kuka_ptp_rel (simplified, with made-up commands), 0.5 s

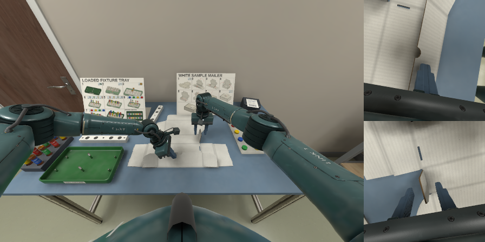R joints 75 2 -83 29 -101 84 -153, 607 -106 60, -7 0 -100, 1 100 -1, 45. L joints 85 29 -114 92 -80 41 -36, 460 41 46, 0 -43 -90, -100 1 -1, 0. Torso joints 485. Base. Head 0 40. Camera 113 0 563, 76 0 -64, 0 -100 0

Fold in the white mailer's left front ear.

R: PTP_REL {A1 -0.01, A2 0.31, A3 -0.01, A4 0.64, A5 0.01, A6 0.11, A7 0.33}
R: GRIP(1.2)
